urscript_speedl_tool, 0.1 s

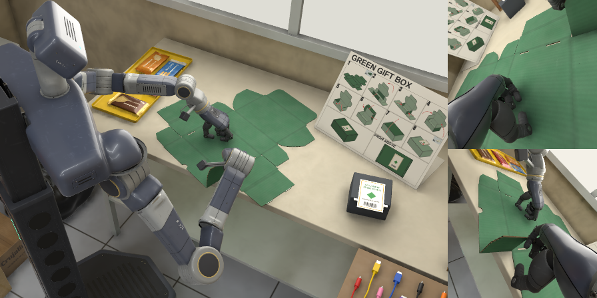R 33 1211 1102, -1 99 12, -8 -12 99, 19, tips 17 23 107, 17 71 107, 6 43 74, -10 40 66, -22 39 59. L -3 1269 1312, 1 100 0, -96 1 26, 11, tips 16 -28 102, 18 -65 103, 6 -43 73, -10 -41 65, -21 -40 58. Base. Camera 1263, 1 71 71, 100 -2 0

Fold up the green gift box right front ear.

speedl(in_tool([0.059, 0.082, -0.037, 0.00, 0.00, 0.00]), a=5) # right
rq_move(203) # right
set_thumb([0.000, 0.000, 0.000]) # right
set_index([0.000, 0.000, 0.000]) # right
set_middle([0.000, 0.000, 0.000]) # right
set_ring([0.000, 0.000, 0.000]) # right
set_little([0.000, 0.000, 0.000]) # right
speedl(in_tool([0.000, 0.000, 0.000, 0.00, 0.00, 0.00]), a=5) # left
rq_move(205) # left
set_thumb([0.000, 0.000, 0.000]) # left
set_index([0.000, 0.000, 0.000]) # left
set_middle([0.000, 0.000, 0.000]) # left
set_ring([0.000, 0.000, 0.000]) # left
set_little([0.000, 0.000, 0.000]) # left
set_base([0.000, 0.000, 0.00])
